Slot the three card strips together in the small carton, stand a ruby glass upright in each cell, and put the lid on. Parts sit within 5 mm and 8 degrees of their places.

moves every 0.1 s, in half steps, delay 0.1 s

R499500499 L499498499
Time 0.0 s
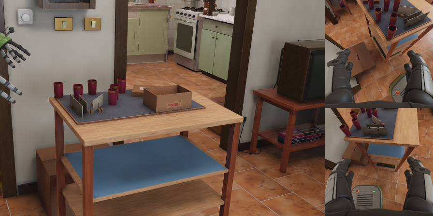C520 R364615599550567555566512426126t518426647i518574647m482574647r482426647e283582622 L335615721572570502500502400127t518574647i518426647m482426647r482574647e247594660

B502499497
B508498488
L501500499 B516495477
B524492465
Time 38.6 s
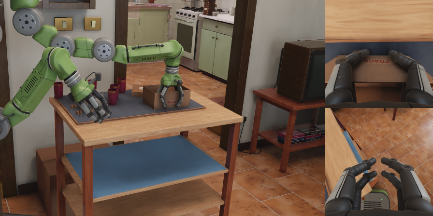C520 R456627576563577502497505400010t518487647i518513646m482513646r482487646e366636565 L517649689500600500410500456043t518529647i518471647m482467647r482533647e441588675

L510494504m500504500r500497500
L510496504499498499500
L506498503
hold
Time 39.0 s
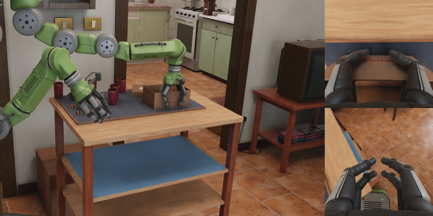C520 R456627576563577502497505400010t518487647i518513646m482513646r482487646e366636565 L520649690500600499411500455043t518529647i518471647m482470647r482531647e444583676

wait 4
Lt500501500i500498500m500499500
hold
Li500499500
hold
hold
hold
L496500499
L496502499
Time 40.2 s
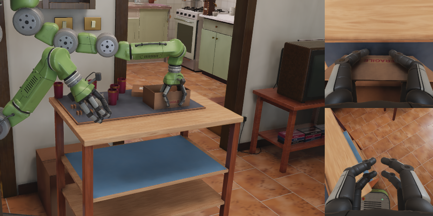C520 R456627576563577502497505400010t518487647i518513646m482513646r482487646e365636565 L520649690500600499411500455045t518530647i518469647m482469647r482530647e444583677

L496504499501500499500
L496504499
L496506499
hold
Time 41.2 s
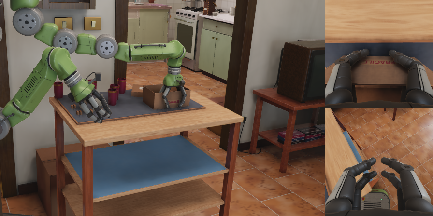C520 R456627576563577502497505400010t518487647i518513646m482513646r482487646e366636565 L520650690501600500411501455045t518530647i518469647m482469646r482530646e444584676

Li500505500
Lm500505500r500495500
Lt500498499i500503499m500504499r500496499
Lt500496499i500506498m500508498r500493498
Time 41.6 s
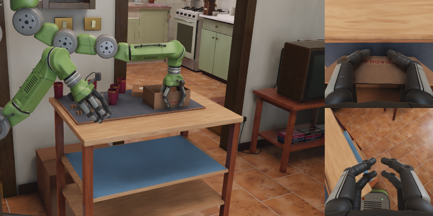C520 R456627576563577502497505400010t518487647i518513646m482513646r482487646e366636565 L520650690501600500411501455035t518525647i518474647m482470647r482529647e444584676

hold
hold
Lt500503500i500496501m500505499r500496500
Lt500503501m500506500r500495500
Lm500507499r500494500
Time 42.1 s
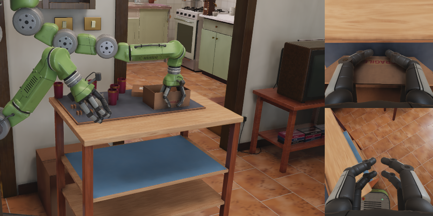C520 R456627576563577502497505400010t518487647i518513646m482513646r482487646e366636565 L520650690501600500411501455028t518523646i518479645m482470647r482529647e444584676

Lm500508499r500493500
Lm500509499
Lm500510498r500492499
L497500500m500511498r500491499
L497498500m500512498
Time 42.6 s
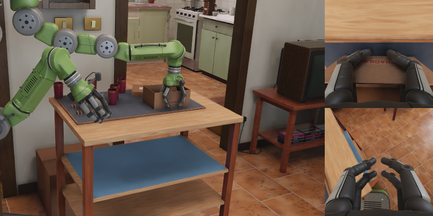C520 R456627576563577502497505400010t518487647i518513646m482513646r482487646e366636565 L520650690501600500411501455034t518525647i518475646m482470648r482529647e444584676

L496492499m500513497r500490498
L497488497m500513497r500489498
L499482499m500513497r500488497
L496478499m500514496r500487497
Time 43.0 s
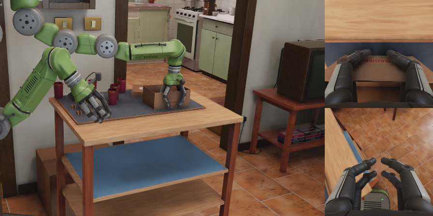C520 R456627576563577502497505400010t518487647i518513646m482513646r482487646e366636565 L520649690501600500411501455034t518525647i518475646m482471648r482529648e444584676

L496478499m500515496r500486497e501494499
L497482500r500485496e503494497
L497488500m500516495r500485495e503494497
Lm500517495r500484495e501496499
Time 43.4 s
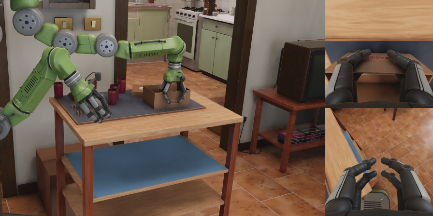C520 R456627576563577502497505400010t518487647i518513646m482513646r482487646e366636565 L520645690501600500411501455034t518525647i518475646m482471648r482529648e443583676

Lr500483495
Lm500518494r500482495
Lr500481494
L496490499m500519494r500480494
L496482499m500520493r500479493
L497476497
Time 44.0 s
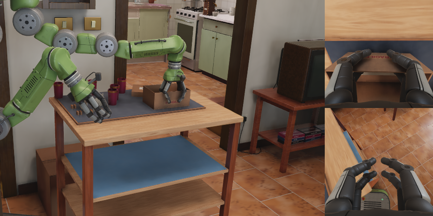C520 R456627576563577502497505400010t518487647i518513646m482513646r482487646e366636565 L520644690501600500411501455034t518525647i518475646m482471647r482530648e443582676

L497474497m500521493r500478493
L496474499m500522492r500477492
L496472499m500523492
L497474500m500524492r500476492
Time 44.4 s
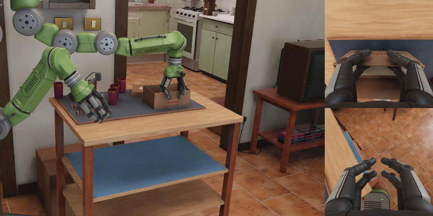C520 R456627576563577502497505400010t518487647i518513646m482513646r482487646e366636565 L520639690501600500411501455034t518525647i518475646m482471647r482529648e443580676

L499474499r500475491
L497474497m500525491
L496472499m500526491r500474490e503488497
L496472499r500473490e504488499
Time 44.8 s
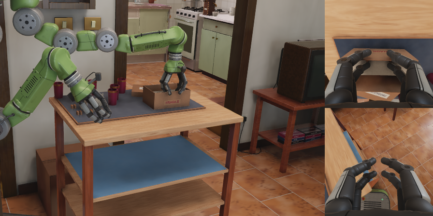C520 R456627576563577502497505400010t518487647i518513646m482513646r482487646e366636565 L520634690501600500411501455034t518525647i518475646m482471647r482529647e444577676

L496472499m500527490r500472489e506486500
L496470499500502500500m500528490e503484500
L493470499501506501500m500529489r500471488e501486499
L484478499500516500500
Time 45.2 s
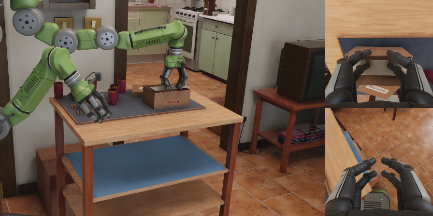C520 R456627576563577502497505400010t518487647i518513646m482513646r482487646e365636565 L520628690501600500411501455034t518525647i518475646m482471647r482529647e444574676

L473486499500530500500m500530489r500470488
L467494499500536500500m500531488r500469488
L467496499500536500500r500468488
L470498499501536501500m500532488r500468487
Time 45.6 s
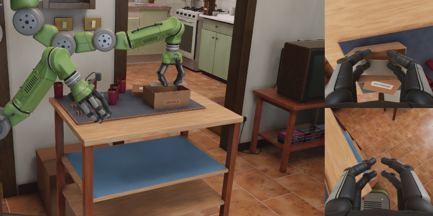C520 R456627576563577502497505400010t518487647i518513646m482513646r482487646e365636565 L516625690501600500404501473034t518525647i518475646m482471647r482529647e440577676

L470498499500536503500m500533487r500467487
L470498499499536501500r500466486
L470500499500536500500m500534486
L470500499500536500500m500535485r500465485
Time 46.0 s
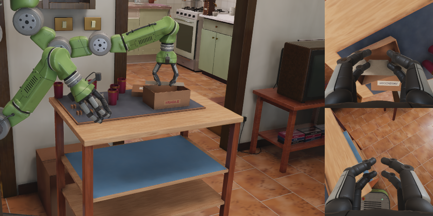C520 R456627576563577502497505400010t518487647i518513646m482513646r482487646e365636565 L510625690501600500400501501034t518525647i518475646m482471647r482529647e436582676

L470498499501536501500r500464485e480504500
Re497498500 L470498499501536501500m500536485e477494498
Re500502500 L469498498499536501500m500537484r500463484e477496498
L467500499499536501500
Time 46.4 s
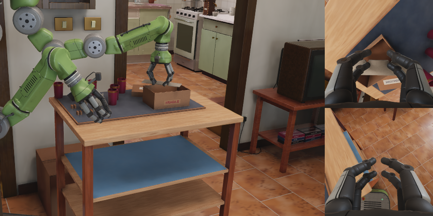C520 R456627576564577502497505400010t518487647i518513646m482513646r482487646e365635565 L504625690501600500404501529034t518525647i518475646m482471647r482529647e430584675

L470498499500536500500m500538484r500462484
L470498499501536501500m500538483r500461483
L470498499501536501500m500539483
L470498499500536500500r500460483
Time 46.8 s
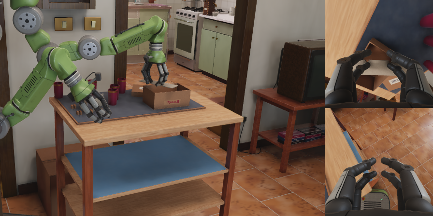C520 R456627576563577502497505400010t518487647i518513646m482513646r482487646e365635565 L497625690501600500416501554034t518525647i518475646m482471647r482529647e425586675

L470498499499536501500m500540483
L470498499499536501500
L472500501500536500500
L472502501500536500500m500540482
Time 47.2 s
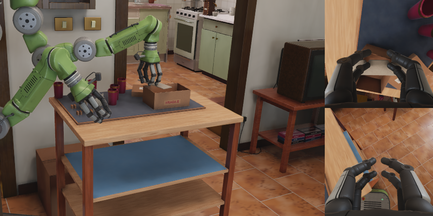C520 R456627576563577502497505400010t518487647i518513646m482513646r482487646e365635565 L491625690501600499434501575034t518525647i518475646m482471647r482529647e420589675

L473504499501534501500
L480510498501522501500
L489512497499510501500
L496508499
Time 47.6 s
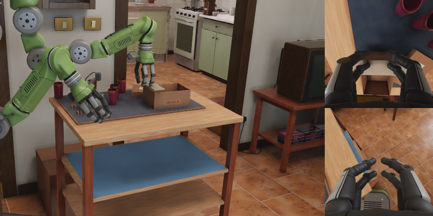C520 R456627576563577502497505400010t518487647i518513646m482513646r482487646e365635565 L486626690501600500453500588034t518525647i518475646m482471647r482529647e416592674

hold
hold
hold
L499504499
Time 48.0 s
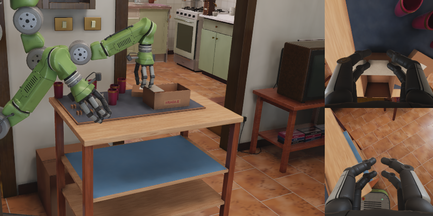C520 R456627576563577502497505400010t518487647i518513646m482513646r482487646e365635565 L486627690500600499454501589034t518525647i518475646m482471647r482529647e415592674

L499510499
L499514499
L500512500e500508500
L499510499e500502500
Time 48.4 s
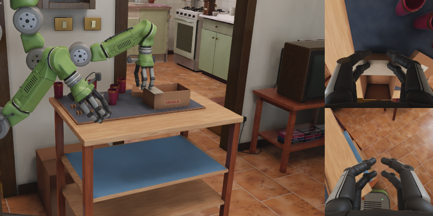C520 R456627576563577502497505400010t518487647i518513646m482513646r482487646e365635565 L486630690500600499454501589034t518525647i518475646m482471647r482529647e416594674

L499506499e500500500
Le500500500
hold
hold
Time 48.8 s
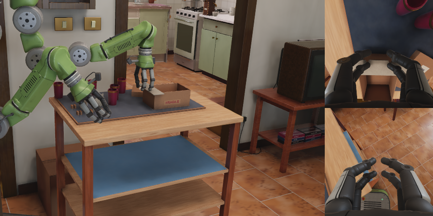C520 R456627576564577502497505400010t518487647i518513646m482513646r482487646e365635565 L486631690500600500454501589034t518525647i518475646m482471647r482529647e415594674

Lt500504500i500497501m500537484r500463484
Lt500506500i500494501m500534485r500465485
Lr500466485
hold
Lm500533486r500467486
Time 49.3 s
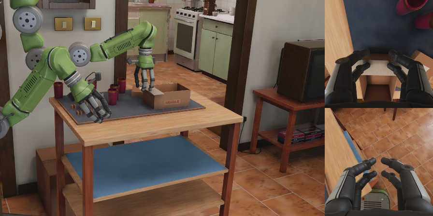C520 R456627576563577502497505400010t518487647i518513646m482513646r482487646e365635565 L486631690500600500454501589045t518531647i518470647m482471647r482529647e415594674

Lm500532486
Lr500468486
Lm500531486
Lr500469487
hold
Lm500530487
Lr500470488
hold
Lm500530488
L499498499r500471488
L499494499m500529488
Re500502500 L499490499e499486499
L497488500r500472488e497482500
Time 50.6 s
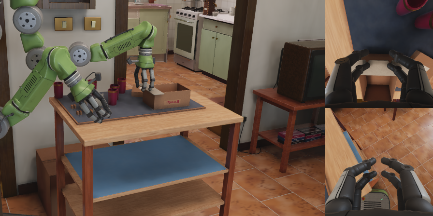C520 R456627576563577502497505400010t518487647i518513646m482513646r482487646e365635565 L486631690500600499454501589046t518531647i518469647m482470646r482529646e415594674

L497486500
L497486500m500528489r500472489
L499490499r500472489
hold
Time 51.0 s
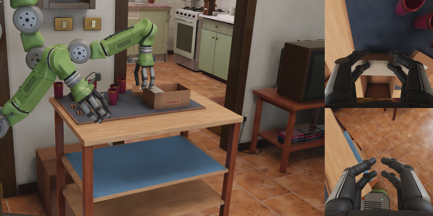C520 R456627576563577502497505400010t518487647i518513646m482513646r482487646e365635565 L486628690500600499454501589046t518531647i518469647m482471646r482530646e415590674

Lr500473490
hold
Lm500527490
L497502500
L496508499503500500500
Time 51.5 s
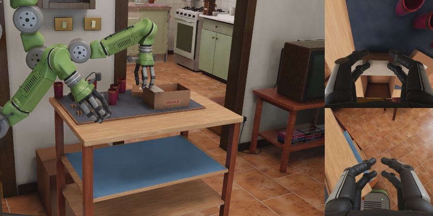C520 R456627576563577502497505400010t518487647i518513646m482513646r482487646e365635565 L486628690500600499454501589046t518531647i518469647m482471646r482530646e415590674

L497510497m500526490r500474491
L500508497e499500499
L499506499e499494499
L497504500e497496500
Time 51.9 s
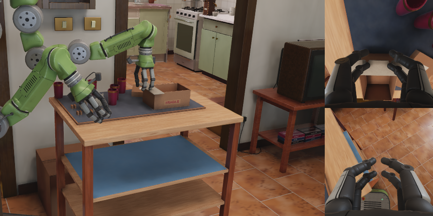C520 R456627576563577502497505400010t518487647i518513646m482513646r482487646e365635565 L486631690500600500454500589046t518531647i518469647m482471646r482530646e415591674

Lm500525491e500500500
Lr500475492
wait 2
Lt500499500i500501500m500513497r500487497
hold
L497498500499500499500
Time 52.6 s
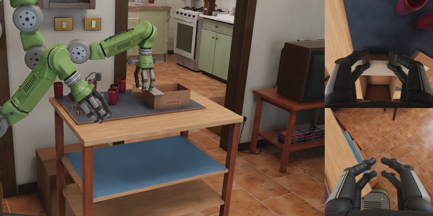C520 R456627576563577502497505400010t518487647i518513646m482513646r482487646e364634565 L486631690500600500454500589045t518530647i518470647m482471646r482530646e414591673

L497496500494500497500
Re501502501 L497494500490500496500r500487498e493490507
L497494500487500493500
L497494500490500493500
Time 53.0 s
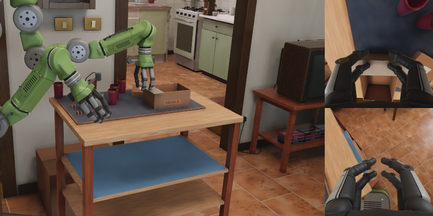C520 R456627576563577502497505400010t518487647i518513646m482513646r482487646e364634565 L486630690503600495454505589044t518530647i518470647m482471646r482530646e413590674

L497496500
L499492499
L499486499
L499486499r500487497
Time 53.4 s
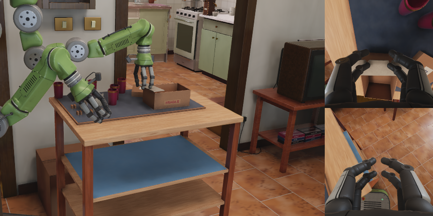C520 R456627576563577502497505400010t518487647i518513646m482513646r482487646e364634565 L486629690505600492455509589044t518530647i518470647m482471646r482529647e412590675

L497490500
hold
Lm500512498
hold
L499502499503500503500
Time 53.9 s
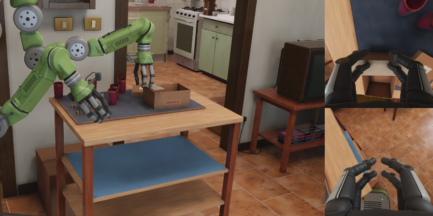C520 R456627576563577502497505400010t518487647i518513646m482513646r482487646e364634565 L486628690505600492455509589044t518530647i518470647m482471647r482529647e412588675

L499506496507500504500r500488496
L499508496510500504500
L499508496511500505500m500513497
L499506499510500504500
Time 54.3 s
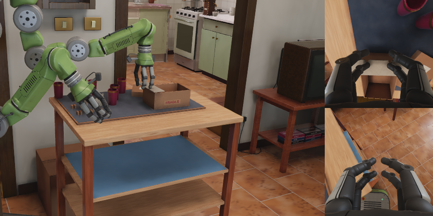C520 R456627576563577502497505400010t518487647i518513646m482513646r482487646e364634565 L486629690502600496454504589044t518530647i518470647m482470647r482529647e413589674

L499502499
Lm500513496
hold
hold
Lt500499500i500501500m500507498r500494499
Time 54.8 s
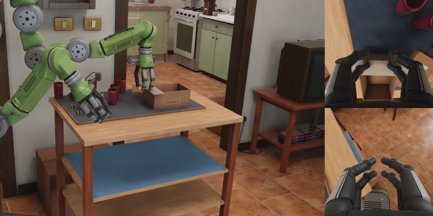C520 R456627576563577502497505400010t518487647i518513646m482513646r482487646e364634565 L486630690500600501454500589044t518530647i518470647m482471647r482529646e414589673

Lt500497499i500504499m500505499r500496499
Lm500504499r500497499
hold
Lm500503499r500497500
hold
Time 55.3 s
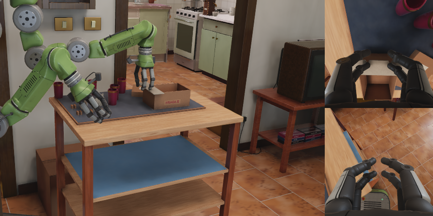C520 R456627576563577502497505400010t518487647i518513646m482513646r482487646e364634565 L486630690500600501454500589038t518527646i518474646m482471647r482530646e414589673

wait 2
Lm500503500
Lt500502500i500498500m500501500r500499499
Lt500505500i500495500m500497500r500502499
Lt500506501i500493501m500495500r500504500
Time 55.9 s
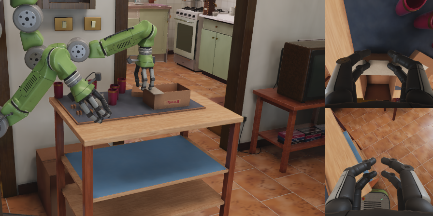C520 R456627576563577502497505400010t518487647i518513646m482513646r482487646e364634565 L486630690500600501454500589038t518528646i518474646m482471647r482530647e414589673

hold
Li500496500
hold
hold
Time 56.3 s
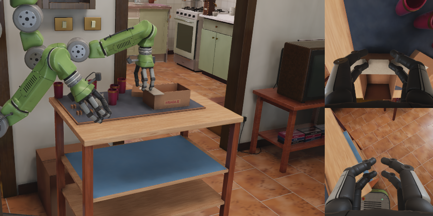C520 R456627576563577502497505400010t518487647i518513646m482513646r482487646e364634565 L486630690500600501454500589051t518533647i518466647m482466647r482533647e414589673

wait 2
L497486500t500496500i500503500m500503500r500496500
L497476500501498499500t500491500i500509500m500509500r500491500
L494472497504486490500t500487500i500512500m500512500r500488500
L491476494508472480500t500487500i500512500m500512500r500488500
